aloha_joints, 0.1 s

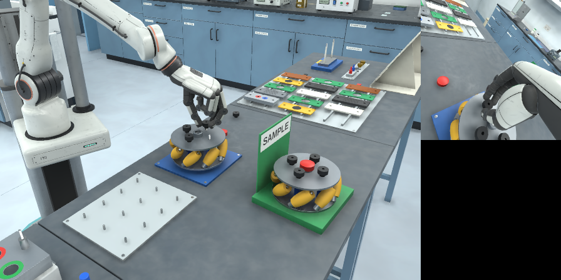R joints -33 10 107 24 35 -57, 522 398 121, 1 4 -100, 54 84 4, 17, tips 21 48 176, 34 88 178, 9 86 178, -14 60 80, -31 59 72. Torso joints 464. Camera 1399 -117 616, -75 45 -48, 53 85 -2
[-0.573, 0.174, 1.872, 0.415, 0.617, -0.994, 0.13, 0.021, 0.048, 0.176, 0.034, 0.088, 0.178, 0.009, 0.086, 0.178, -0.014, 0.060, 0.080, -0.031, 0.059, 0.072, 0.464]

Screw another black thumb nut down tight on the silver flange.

[-0.591, 0.165, 1.898, 0.376, 0.551, -0.866, 0.02, 0.022, 0.061, 0.173, 0.033, 0.081, 0.176, 0.009, 0.079, 0.175, -0.014, 0.060, 0.079, -0.030, 0.059, 0.072, 0.464]
